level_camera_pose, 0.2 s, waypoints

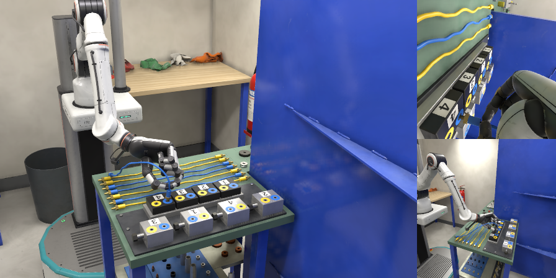R -107 681 1138, 38 46 -80, 90 0 43, 0, tips 26 55 155, 27 74 158, 10 64 89, -15 61 79, -31 60 72. Base. Camera 787, 1 41 91, 100 -2 0
R473670534538546420590500543000t500500500i500500500m500500500r500500500l500500500 B500500500

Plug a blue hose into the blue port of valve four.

R472671535538547420590500543000t501518490i504480486l501500500
